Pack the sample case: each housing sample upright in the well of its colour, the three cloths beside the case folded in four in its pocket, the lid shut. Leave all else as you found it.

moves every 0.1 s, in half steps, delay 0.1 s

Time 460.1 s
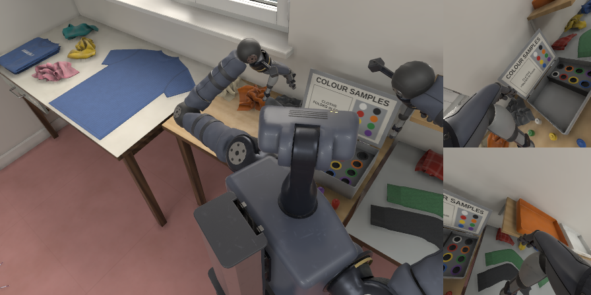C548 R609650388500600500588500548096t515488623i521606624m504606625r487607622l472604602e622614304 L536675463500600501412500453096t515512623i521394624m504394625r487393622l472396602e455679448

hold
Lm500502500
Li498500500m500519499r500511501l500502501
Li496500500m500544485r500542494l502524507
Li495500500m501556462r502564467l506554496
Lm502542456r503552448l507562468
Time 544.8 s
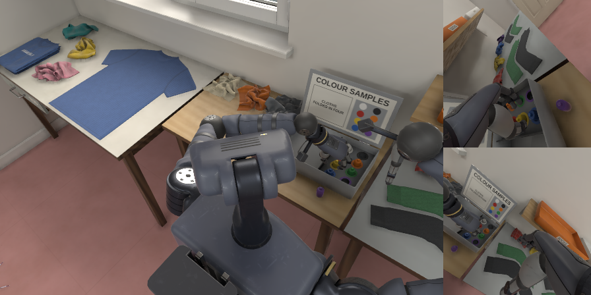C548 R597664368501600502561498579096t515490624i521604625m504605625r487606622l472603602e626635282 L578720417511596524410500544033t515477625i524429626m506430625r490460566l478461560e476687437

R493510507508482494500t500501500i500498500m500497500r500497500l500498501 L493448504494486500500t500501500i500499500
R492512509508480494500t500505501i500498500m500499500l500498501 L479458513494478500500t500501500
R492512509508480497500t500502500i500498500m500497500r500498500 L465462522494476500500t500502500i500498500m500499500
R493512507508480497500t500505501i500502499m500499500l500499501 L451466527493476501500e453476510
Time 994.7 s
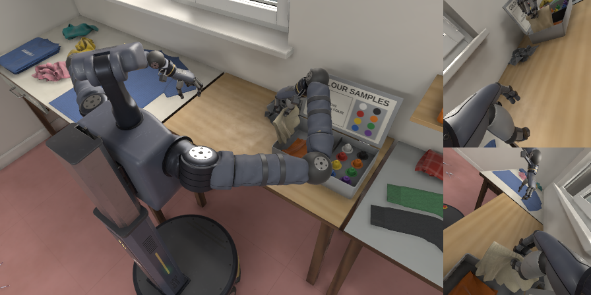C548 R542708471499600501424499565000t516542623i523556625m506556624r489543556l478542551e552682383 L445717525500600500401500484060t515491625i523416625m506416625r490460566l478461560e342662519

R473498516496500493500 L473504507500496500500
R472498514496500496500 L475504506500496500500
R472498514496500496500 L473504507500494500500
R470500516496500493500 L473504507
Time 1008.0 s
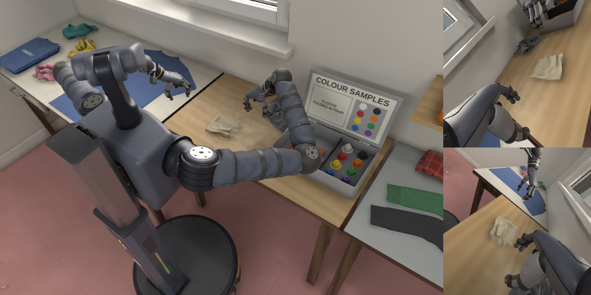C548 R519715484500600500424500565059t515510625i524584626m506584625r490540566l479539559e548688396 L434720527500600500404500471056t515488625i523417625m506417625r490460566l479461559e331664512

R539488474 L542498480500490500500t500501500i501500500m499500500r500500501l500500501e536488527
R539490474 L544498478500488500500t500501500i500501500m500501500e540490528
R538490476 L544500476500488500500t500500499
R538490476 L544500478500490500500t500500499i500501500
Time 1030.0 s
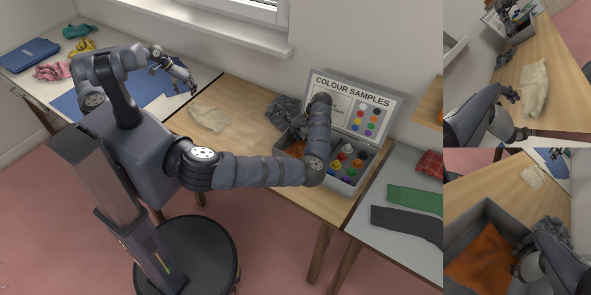C548 R562742465520596483427526563015t515531624i524562626m506561625r490540566l479539560e549691387 L437726542500600500403500525060t515490624i524416625m506416626r490459566l479461560e343667519

R494468506m501502500
R496460504
R499452501m501504501
R500450497m500505501
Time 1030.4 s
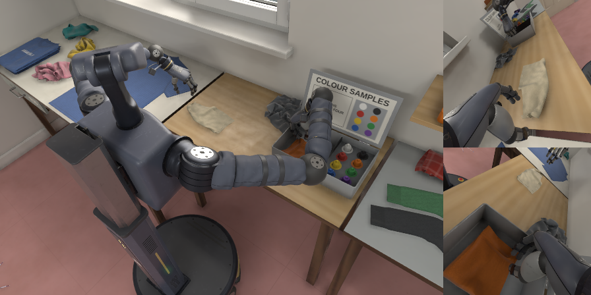C548 R561736466520597483427526563015t515531624i524562626m507560625r490540566l479539560e550688387 L437726542500600500403500525060t515490624i524416625m506416626r490459566l479461560e343667519

R500462497501500501500
R500478497503500503500t500498500i500502500
R499480496506500506500
R497474492507500510500t500496500i500504500m500502500
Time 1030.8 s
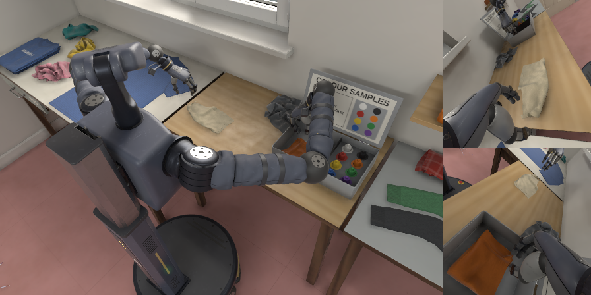C548 R561728465518597485426523563019t515530624i524564626m507565626r490540566l479539560e551686386 L436726542500600500403500525060t515490624i524416625m506416626r490459566l479461560e343667519

R494468492509500511500
R491464492509500511500t500496500i500504500m500503500
R489464492510500513500t500497500i500503500m500503500
R489466492511500514500t500497500i500503500m500503500
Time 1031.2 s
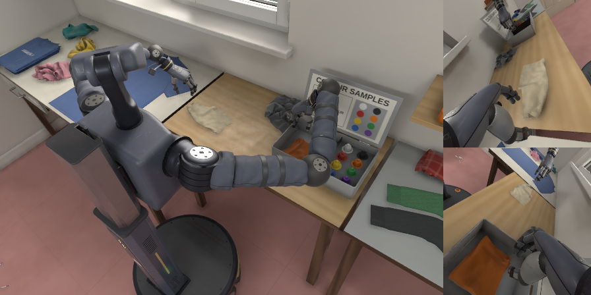C548 R559722464511599491425514564026t515526624i524567626m507567626r490540566l479539560e551685383 L436726542500600500403500525060t515490624i524416625m506416626r490459566l479461560e343667519

R487470493510500513500t500497500i500503500m500503500
R487474496509500511500t500497500i500503500m500503500
R489480497509500508500t500497500
R493488499506500506500
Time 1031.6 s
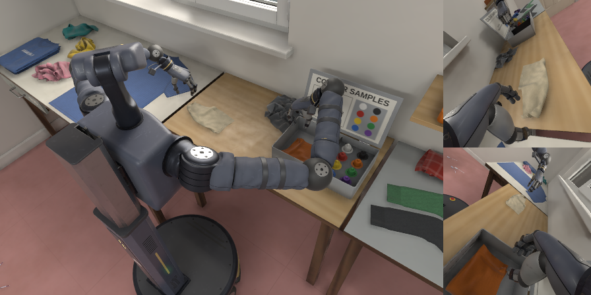C548 R557716463502600498424503565033t515523624i524571626m507571626r490540566l479539560e551685380 L437726542500600500403500525060t515490624i524416625m506416626r490459566l479461560e343667519

R497494500
hold
hold
hold
R494498503500502500500i500501500
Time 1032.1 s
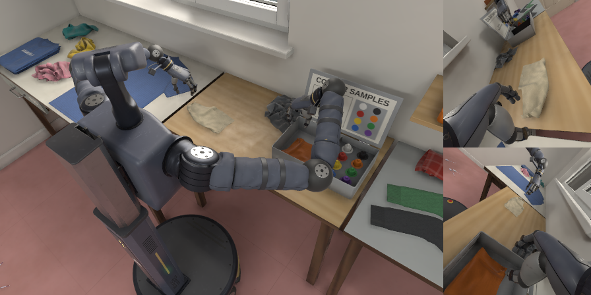C548 R556715463500600500424500565035t515522624i524572626m507572626r490540566l479539560e551685379 L437726542500600500403500525060t515490624i524416625m506416626r490459566l479461560e343667519

R487496507500504500500t500498500i500502500m500502500
R476494513497510500500e501494499
R465492519497514500500t500497500i500503500m500503500
R456488524497518500500
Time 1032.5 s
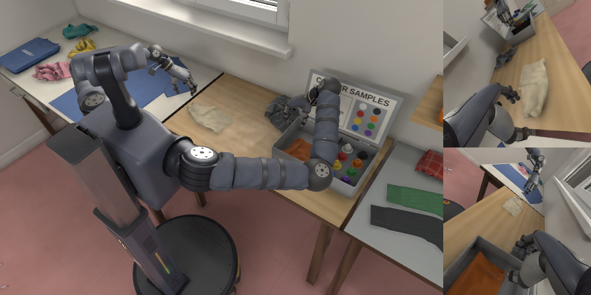C548 R552714465500600499427501569038t515520624i524573626m507573626r490540566l479539560e551684379 L437726542500600500403500525060t515490624i524416625m506416626r490459566l479461560e343667519

R451490527497520500500t500497500i500503500m500503500
R451492527499522501500
R449492526499522501500t500497500i500503500m500503500
R448494524497520500500
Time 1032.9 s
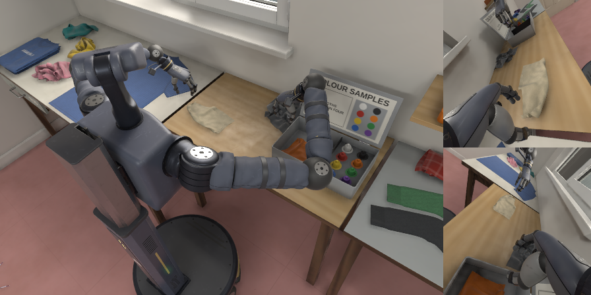C548 R542712471499600497439502579044t515517624i524576626m507577626r490540566l479539560e551684380 L436726542500600500403500525060t515490624i524416625m506416626r490459566l479461560e343667519

R448496524497520500500t501497500i500503500m500503500
R449498523499522501500
R448500522499522501500t500498500
R446502517499522501500e499498516
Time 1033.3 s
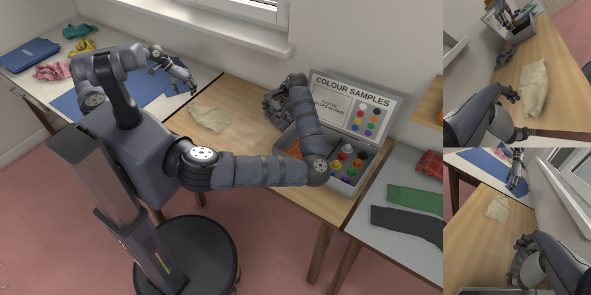C548 R531711476498600495452504587050t515515624i524579626m507580626r490540566l479539560e551685383 L436726542500600500403500525060t515490624i524416625m506416626r490459566l479461560e343667519

R444504517499520501500t500498500i500501499m500501499e499496518
R444506517499520501500i500501500
R442510516499522501500i500502500m500502500
R444512515499522501500
